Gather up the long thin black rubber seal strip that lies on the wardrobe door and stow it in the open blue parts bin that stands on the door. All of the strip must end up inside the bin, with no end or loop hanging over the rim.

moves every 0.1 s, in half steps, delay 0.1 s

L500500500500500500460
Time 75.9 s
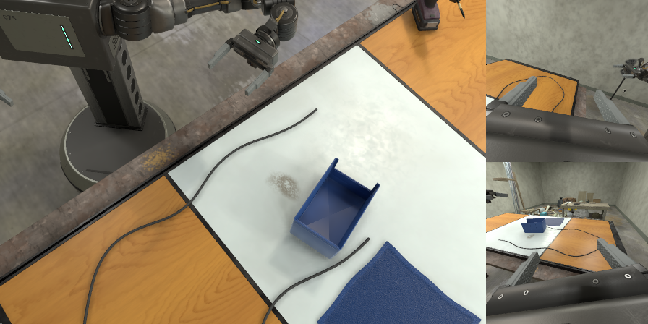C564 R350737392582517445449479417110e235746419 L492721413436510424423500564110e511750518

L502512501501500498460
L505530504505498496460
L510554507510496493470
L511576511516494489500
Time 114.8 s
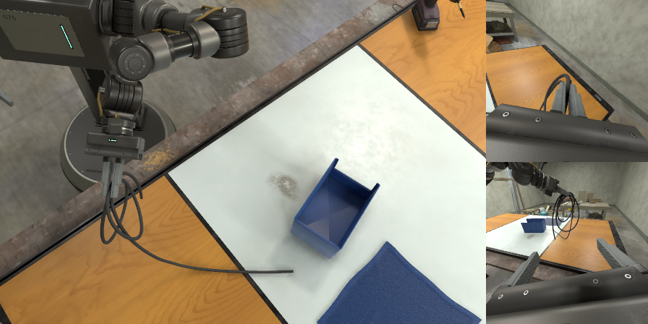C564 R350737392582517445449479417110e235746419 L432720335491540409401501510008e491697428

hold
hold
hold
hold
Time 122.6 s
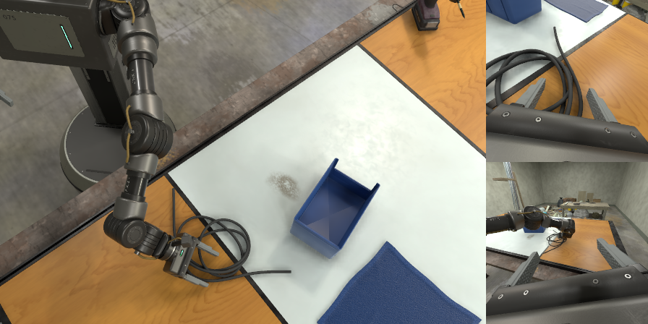C564 R350737392582517445449479417110e235746419 L484816318578557475470500405080e442747386

L490510490
L492510494
L497506498
hold
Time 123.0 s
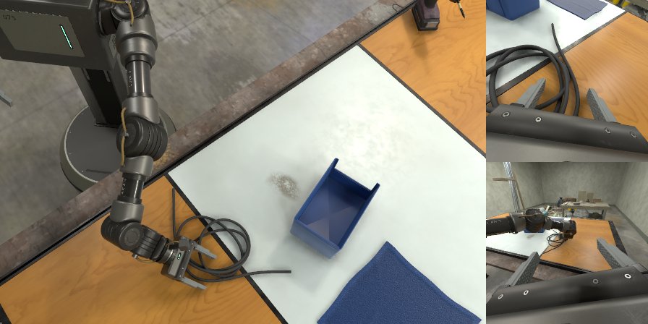C564 R350737392582517445449479417110e235746419 L482818317578557475470501405080e439750386

L500500500
L500500500500500500460
L500500500500500500460
L500500500500500500460
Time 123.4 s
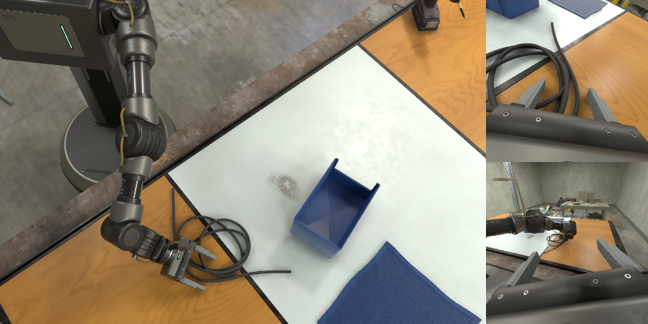C564 R350737392582517445449479417110e235746419 L482818317578557475470500405070e438750386

L500500500500500500460
L500500500500500500460
L500500500500500500490
L500500500500500500490
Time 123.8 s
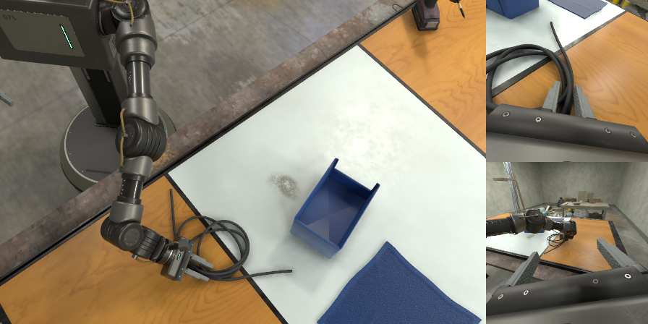C564 R350737392582517445449479417110e235746419 L482818316578557475470500405016e438750386

L500500500500500500492
L499500502500500500490
L499500502500500500472
L502500501
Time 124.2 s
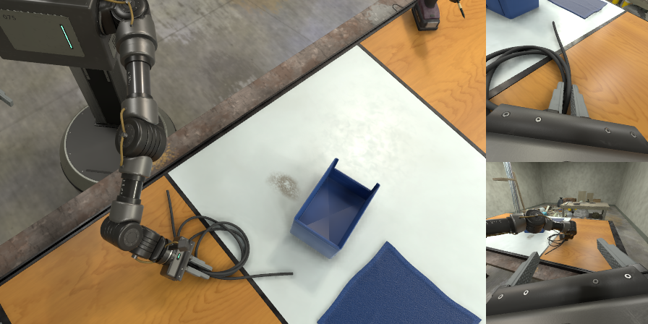C564 R350737392582517445449479417110e235746419 L482818317578557475469500405015e438750386

hold
hold
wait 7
L500496500
L503482502500502500500
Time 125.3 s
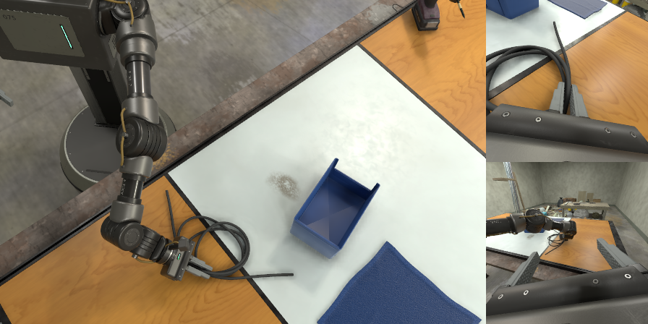C564 R350737392582517445449479417110e235746419 L482818317578557475469500405013e439750386

L508464503501504498500
L511446506502508497500
L512434507502510497500
L518420509502514497500
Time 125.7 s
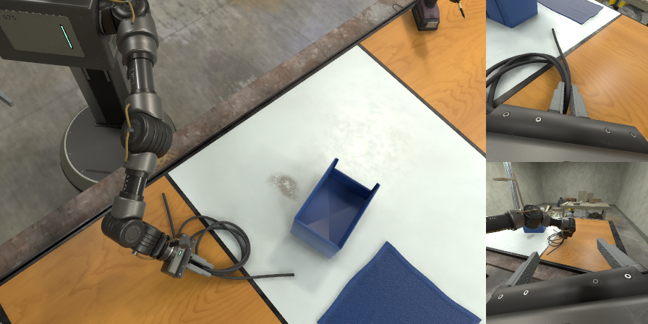C564 R350737392582517445449479417110e235746419 L483810317578556472465502406012e447739387

L523412510504518495500
L527406513505520494500
L529402515504522491500
L529402515504524491500
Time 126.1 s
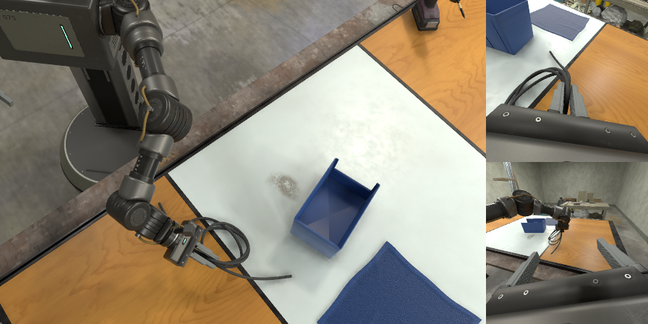C564 R350737392582517445449479417110e235746419 L488791319575554463453505412012e462723393

L530400513504524491500e564426551
L532398514503524492500
L531400516503524492500
L531400516504524491500
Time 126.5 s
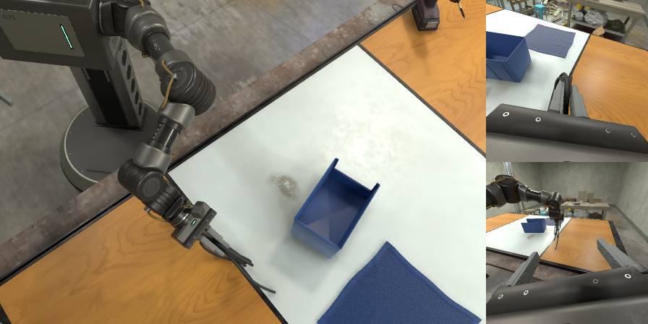C564 R350737392582517445449479417110e235746419 L496767323570551450437511423012e476709405

L531400516503524490500
L529400515503524490500
L529400515502524491500e549464570
L529400515502524491500
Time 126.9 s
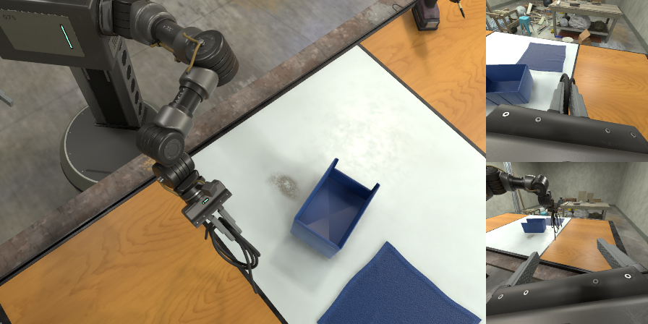C564 R350737392582517445449479417110e235746419 L501749326564548440426517434012e487701420

L529400515500524490500
L532400514500524490500e548502559
L533402516500524490500
L537410518500522490500
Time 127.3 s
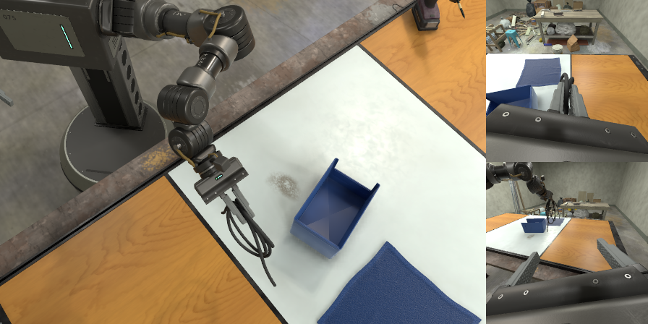C564 R350737392582517445449479417110e235746419 L508728329556544430417522448012e497699433

L539420522500522490500
L545436524500520490500e537526544
L555454527500518490500e538538539
L563474530500516493500e538548539
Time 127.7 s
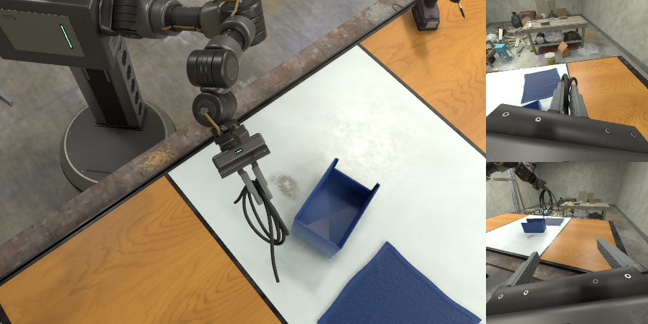C564 R350737392582517445449479417110e235746420 L518712334546541421412528463012e505704443

L567484534500516493500
L570490536499514492500
L572492537498514493500
L572494537499514494500
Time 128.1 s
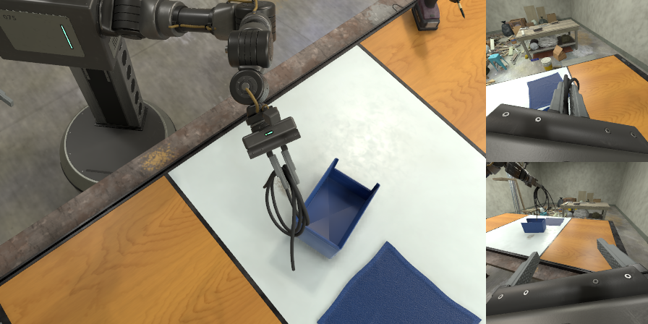C564 R350737392582517445449479417110e235746419 L533709342539539416409531472012e512714452

L572496537500514493500
L572494537499514492500e515538519
L572496537498514493500
L572496537498514493500
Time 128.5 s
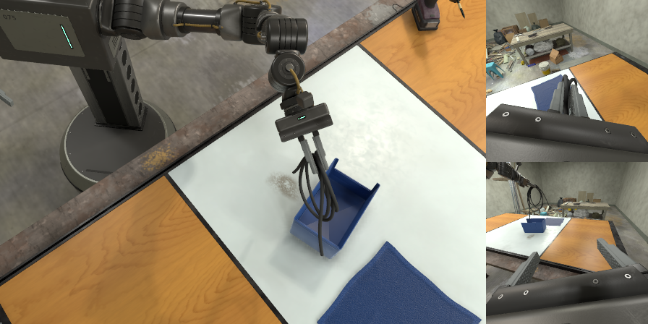C564 R350737392582517445449479417110e235746419 L548709350531537412408535482012e515721456

L569494535498512493500
L561494532499512494500
L552494527499510494500
L540496520499506494500
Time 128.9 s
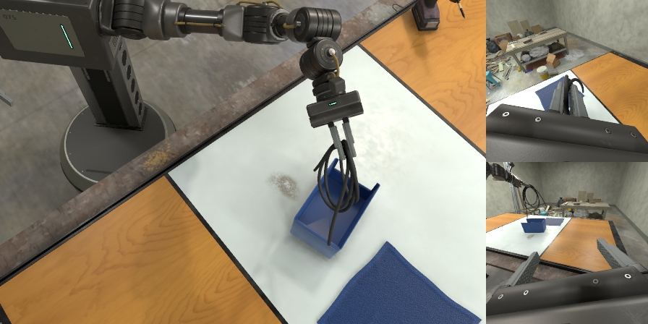C564 R350737392582517445449479417110e235746419 L562708356525535409408538489012e515720458

L529498515501504496500
L514498508500502497500
hold
hold
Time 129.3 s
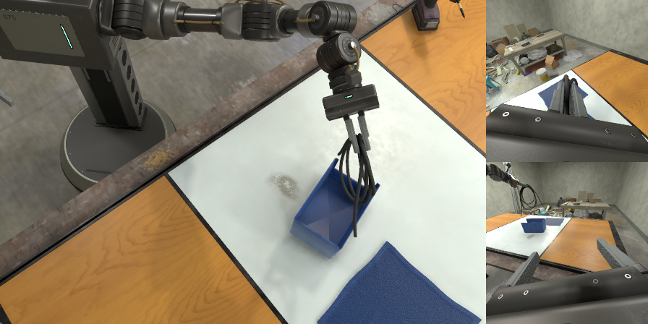C564 R350737392582517445449479417110e235746419 L566708358523534409408539491012e515719457

hold
L500498500
hold
hold
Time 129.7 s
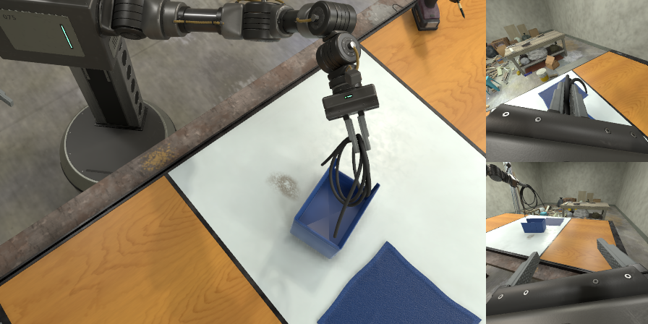C564 R350737392582517445449479417110e235746419 L566708358524534409408539491012e515719457

hold
hold
hold
hold
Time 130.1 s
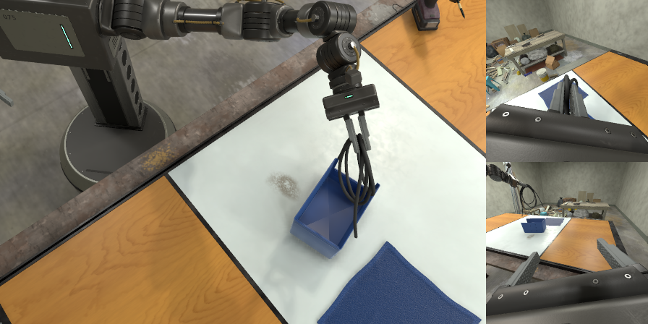C564 R350737392582517445449479417110e235746419 L566708358524534409408539491012e515719457

hold
hold
hold
hold
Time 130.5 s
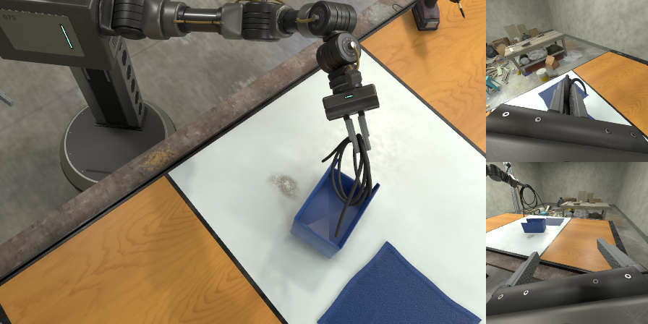C564 R350737392582517445449479417110e235746419 L566708358524534409408539491012e515719457

hold
hold
hold
hold
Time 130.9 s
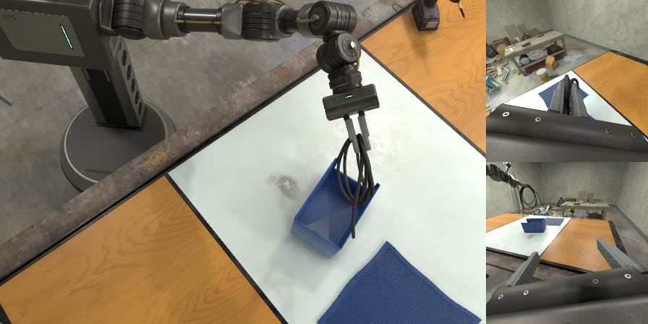C564 R350737392582517445449479417110e235746419 L566708358524534409408539491012e515719457

hold
hold
hold
hold
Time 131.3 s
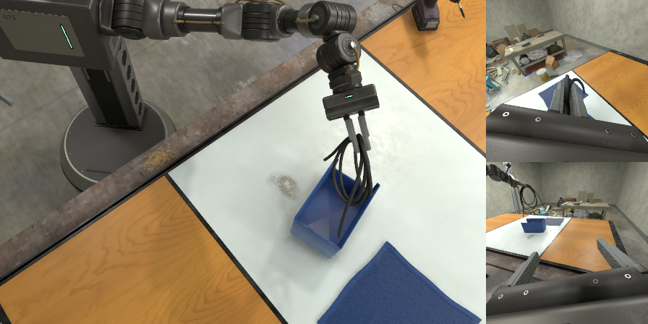C564 R350737392582517445449479417110e235746419 L566708358524534409408539491012e515719457

hold
hold
hold
hold
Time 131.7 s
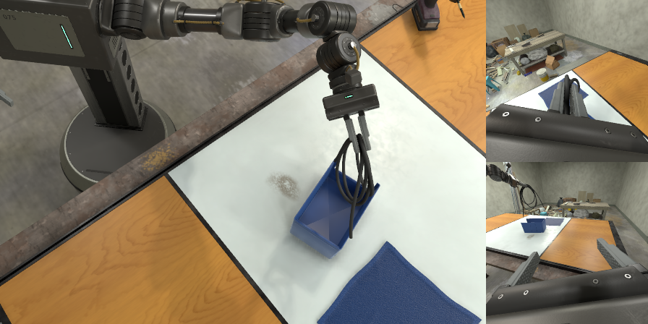C564 R350737392582517445449479417110e235746419 L566708358524534409408539491012e515719457

hold
hold
hold
hold
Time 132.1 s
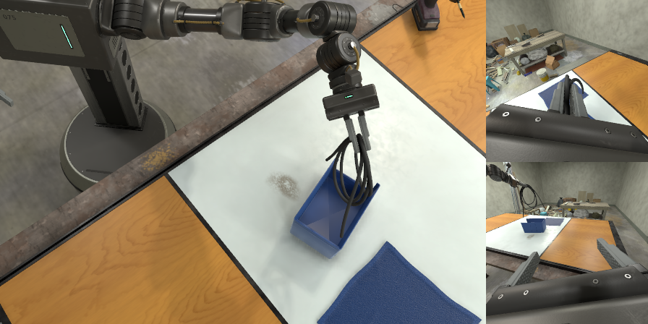C564 R350737392582517445449479417110e235746419 L566708358524534409408539491012e515719457

hold
hold
hold
hold
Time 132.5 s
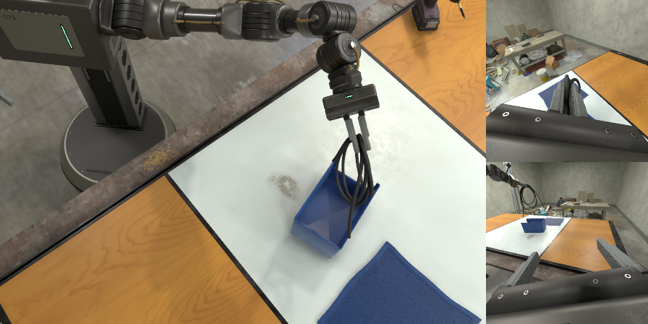C564 R350737392582517445449479417110e235746419 L566708358524534409408539491012e515719457

hold
hold
hold
hold
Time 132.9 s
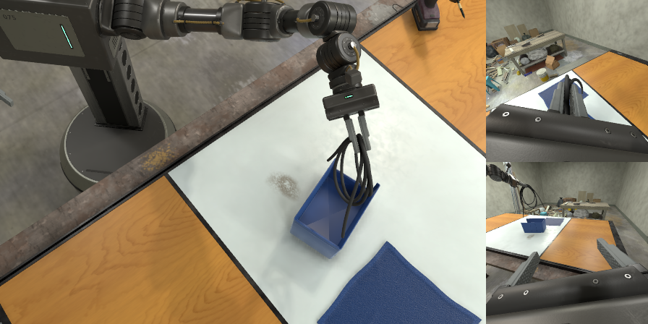C564 R350737392582517445449479417110e235746419 L566708358524534409408539491012e515719457

hold
hold
hold
hold
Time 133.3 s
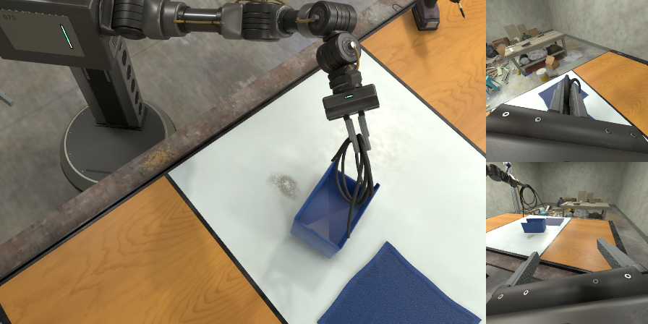C564 R350737392582517445449479417110e235746419 L566708358524534409408539491012e515719457

hold
hold
hold
hold
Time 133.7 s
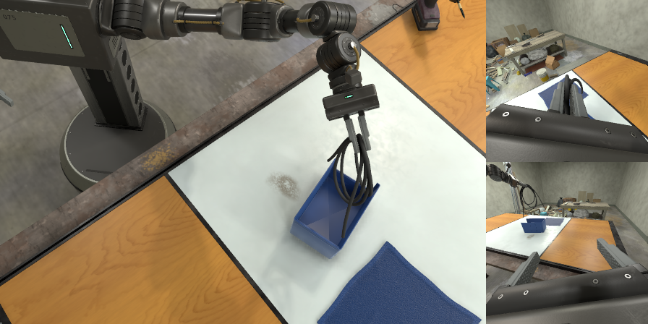C564 R350737392582517445449479417110e235746419 L566708358524534409408539491012e515719457

hold
hold
hold
hold
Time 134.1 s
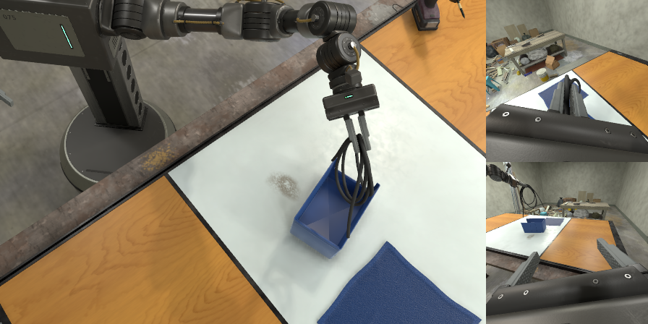C564 R350737392582517445449479417110e235746419 L566708358524534409408539491012e515719457

hold
hold
hold
hold
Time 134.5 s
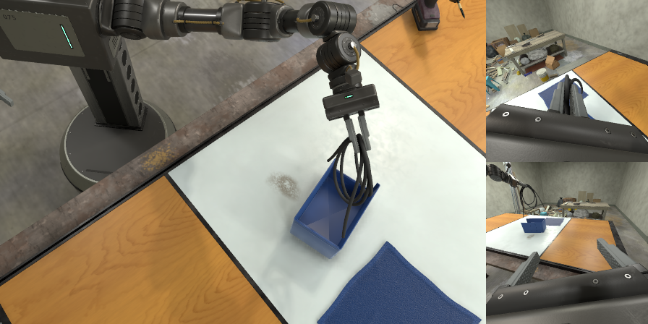C564 R350737392582517445449479417110e235746419 L566708358524534409408539491012e515719457

hold
hold
hold
hold
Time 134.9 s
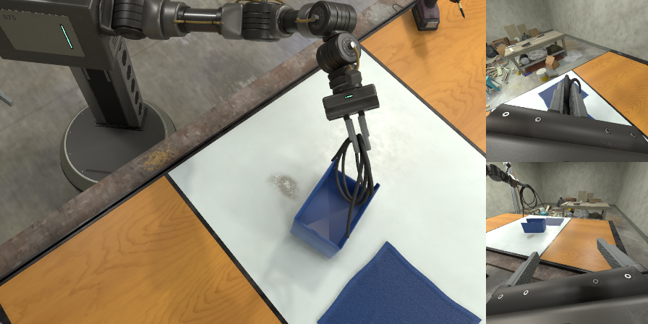C564 R350737392582517445449479417110e235746419 L566708358524534409408539491012e515719457

hold
hold
hold
hold
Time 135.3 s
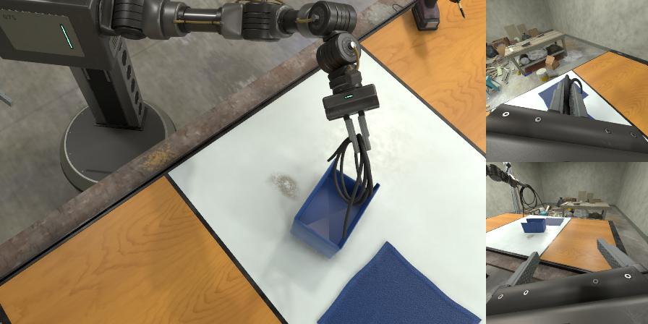C564 R350737392582517445449479417110e235746419 L566708358524534409408539491012e515719457

hold
hold
hold
hold
